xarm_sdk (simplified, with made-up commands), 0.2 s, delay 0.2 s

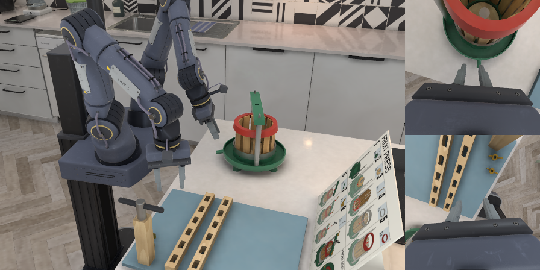R 346 -421 140, 0 0 -100, -92 -39 -1, 50. L 391 -35 95, 38 6 -92, 16 -99 0, 28. Base. Camera 643 -1261 789, -21 85 -49, 97 23 -1
right.set_servo_cartesian([345.6, -420.9, 139.9, -179.7, 0.1, -67.1])
right.set_gripper_position(390)
left.set_servo_cartesian([390.8, -35.5, 95.1, 180.0, -22.4, 9.3])
left.set_gripper_position(217)
base.move(0.0, 0.0, 0.0)

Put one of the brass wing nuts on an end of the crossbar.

right.set_servo_cartesian([314.3, -484.2, 100.0, -180.1, 0.0, -93.1])
left.set_servo_cartesian([389.2, -54.0, 80.9, 180.1, -22.2, 11.2])
